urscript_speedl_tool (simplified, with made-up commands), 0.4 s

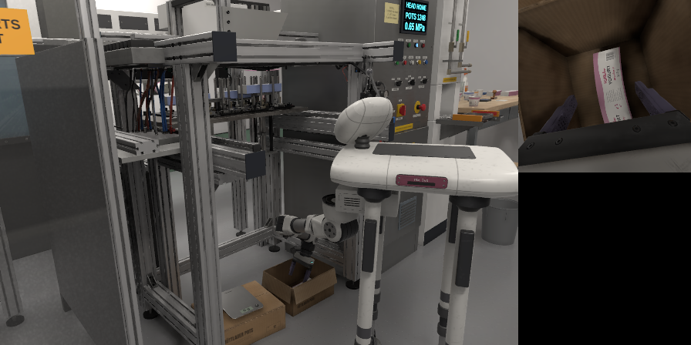R 171 1064 1804, -35 90 -27, -60 0 80, 100. Camera 1189, -1 26 97, 100 3 0

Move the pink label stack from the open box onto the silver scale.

speedl(in_tool([-0.015, 0.000, 0.030, 0.00, 0.00, 0.00]), a=5)
rq_move(23)
